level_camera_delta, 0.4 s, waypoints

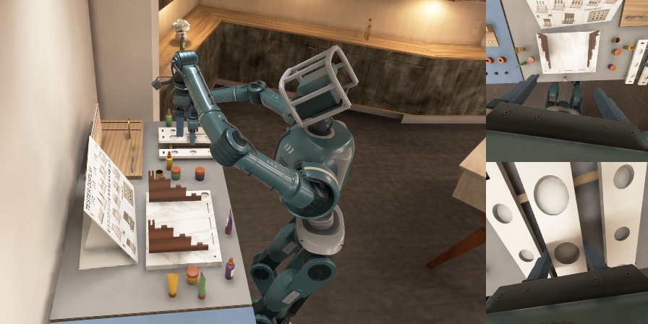R -127 1164 1803, 0 100 0, -14 0 99, 58. L -114 737 1228, 0 100 0, 10 0 100, 110. Base. Camera 1188, 6 58 82, 99 -10 0

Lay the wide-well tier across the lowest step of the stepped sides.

R519439350500547500490 L501500499 B500500500
